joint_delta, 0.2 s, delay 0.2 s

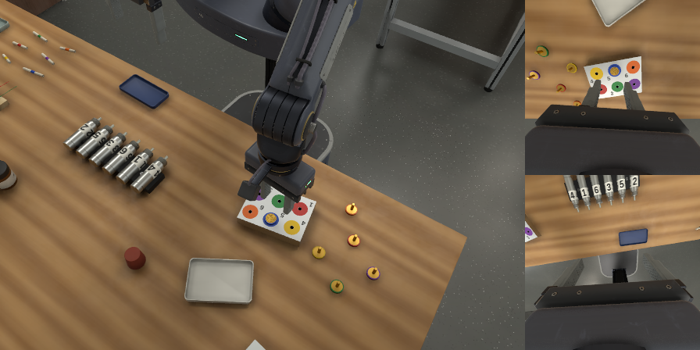R joints -39 39 -3 83 -15 71 43, 445 35 252, 0 0 -100, 0 -100 0, 110. L joints 23 40 0 79 -22 55 -12, 509 423 92, -1 0 -100, 0 -100 0, 42. Torso joints 532. Camera 838 639 745, -45 -34 -83, -62 79 1

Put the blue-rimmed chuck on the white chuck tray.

L503542496481497473503500
